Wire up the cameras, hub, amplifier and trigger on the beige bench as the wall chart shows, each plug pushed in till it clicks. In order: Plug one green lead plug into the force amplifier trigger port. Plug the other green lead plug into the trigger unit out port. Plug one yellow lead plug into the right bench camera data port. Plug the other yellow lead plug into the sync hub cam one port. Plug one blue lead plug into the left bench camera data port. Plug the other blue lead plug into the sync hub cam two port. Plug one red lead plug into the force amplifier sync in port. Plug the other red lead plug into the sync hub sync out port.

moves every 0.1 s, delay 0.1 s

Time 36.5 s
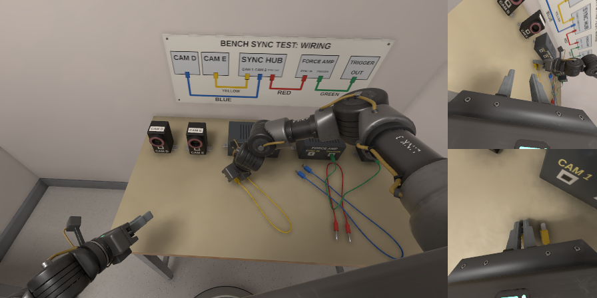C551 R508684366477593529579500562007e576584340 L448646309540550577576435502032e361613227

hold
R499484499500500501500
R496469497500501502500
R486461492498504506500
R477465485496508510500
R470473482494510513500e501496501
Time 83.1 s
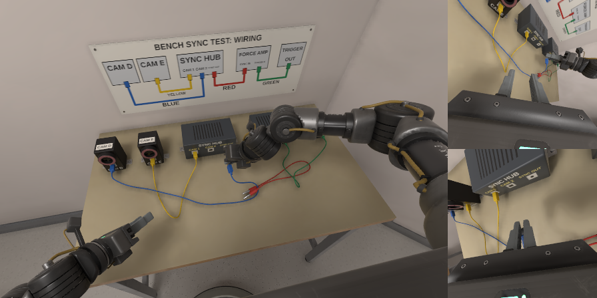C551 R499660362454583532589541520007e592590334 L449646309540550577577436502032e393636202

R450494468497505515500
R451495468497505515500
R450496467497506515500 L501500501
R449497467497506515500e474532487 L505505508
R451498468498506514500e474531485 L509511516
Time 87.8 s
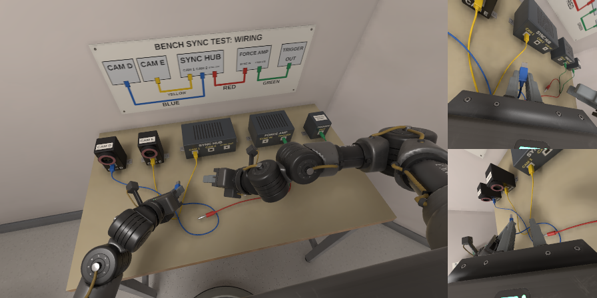C551 R496645338437566540577559524030e604595326 L468660341526558577588453505015e431649227

R552496513510494489500 L529512537497495517500e530495550
R553498515510494489503 L528515537497495518500e508488567
R556500515510494488500 L528517539498495519500e500481579
R557501515510493488500 L527519540498495519500e505474580
R557503514511493488500 L526519540498495517500e516469572
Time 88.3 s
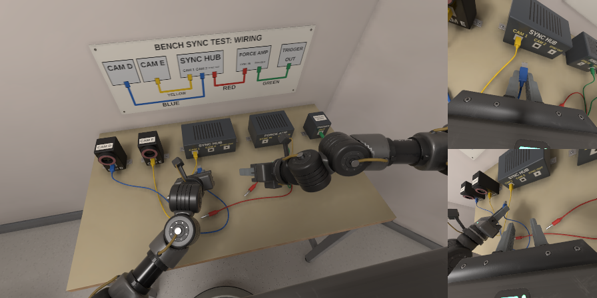C551 R524644345446571546583537542033e626584315 L483668361501565576597482514015e440643260

R557504514511493488500 L522518539498495515500e523468560
R557505514511494488500 L516516536498497511500e524471545
R557506515511494489500 L508514531498498507500e518477531
R555506515510494489500 L502511524e510485519
R549505512509494490500 L500507514e504493509
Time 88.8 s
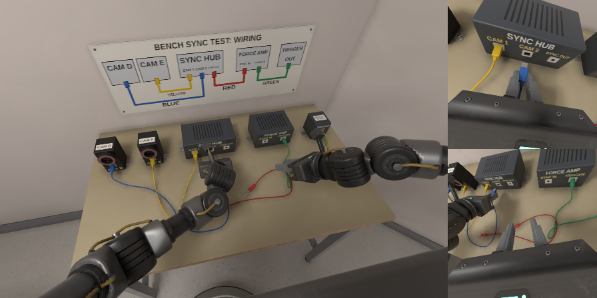C551 R552647353455571554582510556033e643576298 L489676378484565574598501520015e449629282

R538503509508495492500 L500503506e501498502
R522502505
R507501502 L500501499
R500500501500501499500
hold
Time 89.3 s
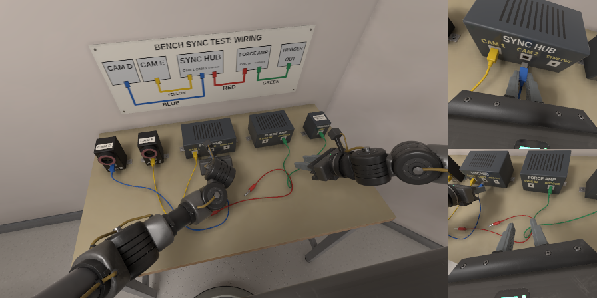C551 R563647355458571557580500560033e647572292 L490676380485566574598500520015e450629283

R499500500500500500500
hold
hold
hold
L499500502
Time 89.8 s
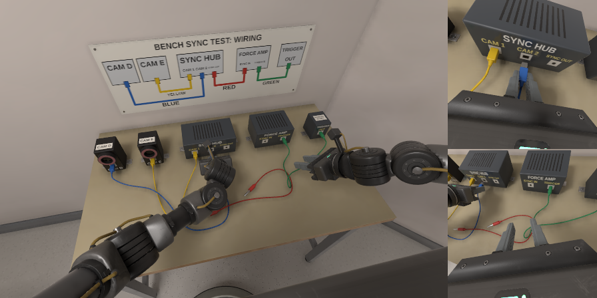C551 R563647355458571557580500560033e647573293 L490676380485566574598500520015e450629283

L499500504
L499499505
L499500505
L498500506
L498500506
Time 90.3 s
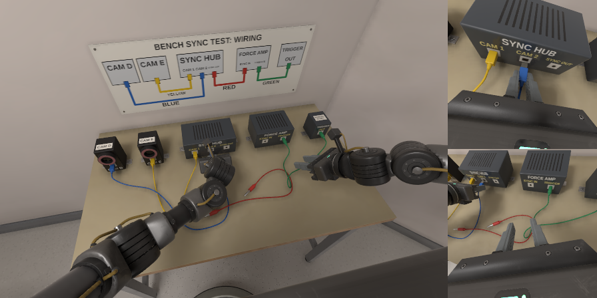C551 R563648355458571557580500560033e647573293 L489676382485566574598500520015e450628284

L498500506
L499500506
L499499506
L498500506
R500500500 L498500507
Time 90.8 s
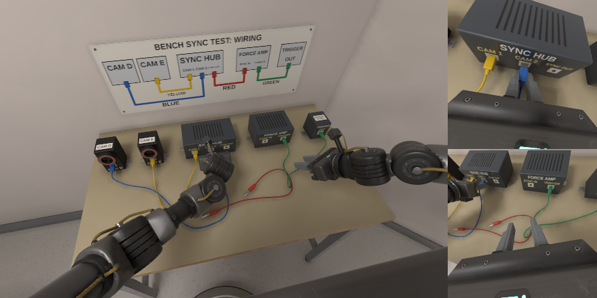C551 R563647356458571557580500560033e647573293 L489676385485566574598500520015e451626286

L498500508
L498500508
L497500510
L497500512
L497500511
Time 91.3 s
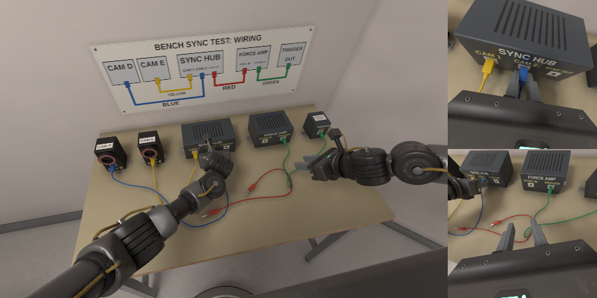C551 R563647356458570557580500560033e647573293 L488676388485566573598500520015e453625287

hold
hold
hold
L498500505
L499500502502500500517
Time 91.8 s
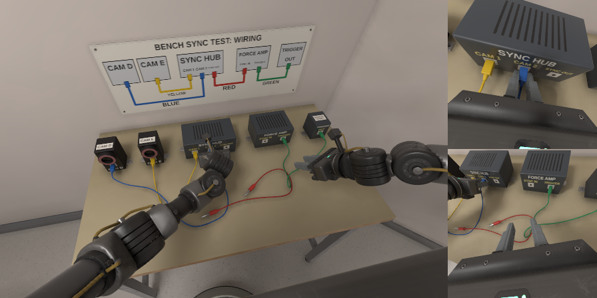C551 R563647356458570557580500560033e647573293 L488676388485566573598500520015e453625287

L499500501
hold
L500500499500500500500
hold
hold
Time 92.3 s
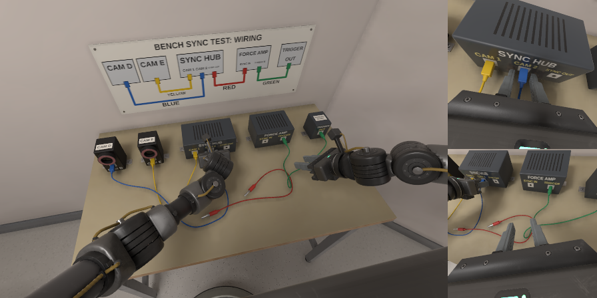C551 R563647355458571557580500560033e647572293 L488676387485565574598500520032e452625287

hold
hold
hold
L499499500
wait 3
Le493497504
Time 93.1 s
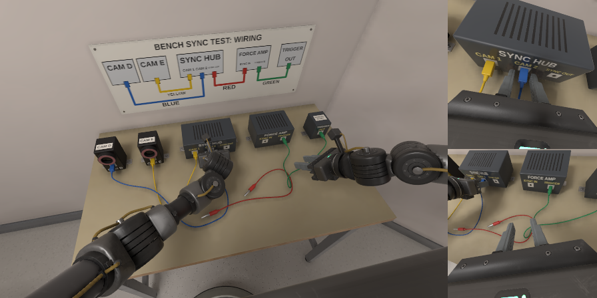C551 R563647355458571557580500560033e647572292 L488676387485566574598500520032e452625286

Le485494510
Le481490514
Le482489515
Le484487515
Le486486515
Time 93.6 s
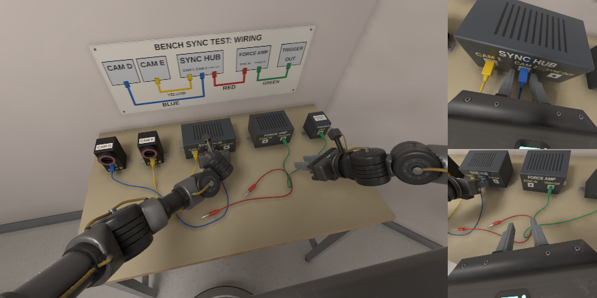C551 R563648355458571557580500560033e647573292 L488676387485565574598500520032e444620293

Le489484515
Le492483515
R497501500500497500500 L500494493e488487512
R493503500500492499500 L503484482
R489504500500486499500 L501474469499502500500
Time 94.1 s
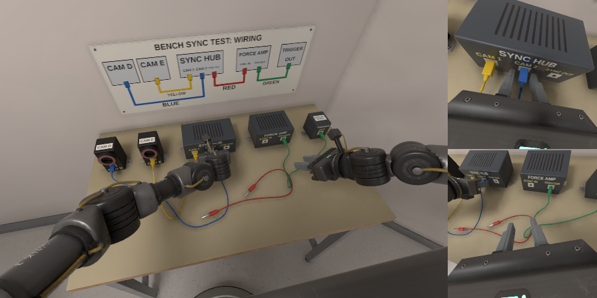C551 R562648355456571556579500562033e646573293 L488675385485565574598500520032e437614299

R485505499500482499500 L494468462499505500500
R484506499500481499500 L483469459499509500500
R483506499500481499500 L473473461498512500500
R484506499500480499500 L465477463498514500500
R484506499500480499500 L463479463498516500500
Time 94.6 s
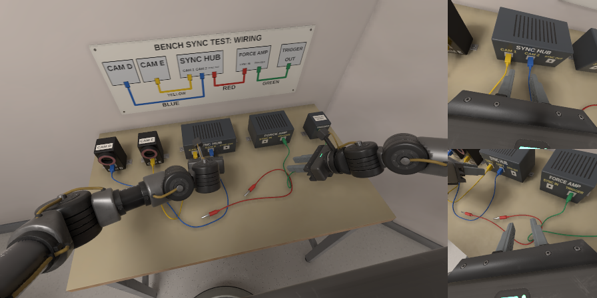C551 R555651355442572539556499583033e643575298 L481661366495567574600500506032e410618291

R485507499500480499500 L462482462498517500500e451523450
R486508498499480499500 L462484461498517500500e462528442
R486508498499480499500 L460487461498516500500e468520447
R486508498500480499500 L459488460498517500500
R486508499500481499500 L461492462498516501500
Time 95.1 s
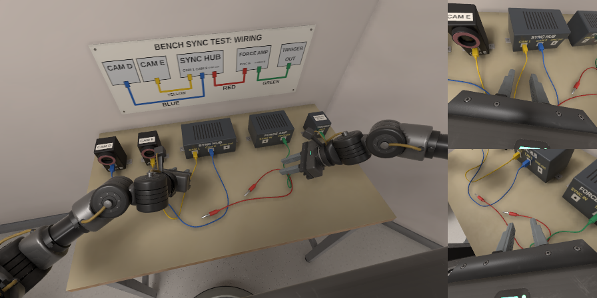C551 R547655355433573517523499597033e636578307 L462652347516569570597500477032e390626267

R486509499500480499500e480502523 L465495466498514501500
R486508499500480499500e478502524 L475496475498510500500
R487509499500480499500e476502524 L488498488499506500500
R488510498500480499500e474501525
R488510499500480499500
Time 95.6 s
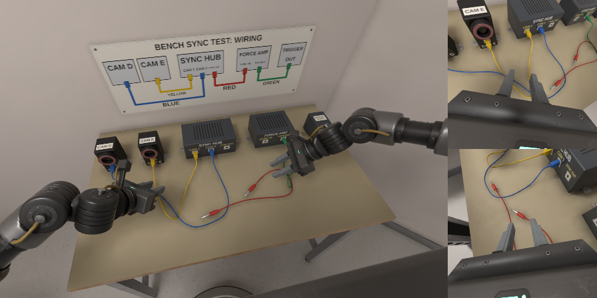C551 R541659354433574493488498599033e625579319 L450650334528571565592500460032e377620259

R488510499500481499500
R487510499500481499500
R487510498500480498500
R488510499500480498500
R488511499500480498500
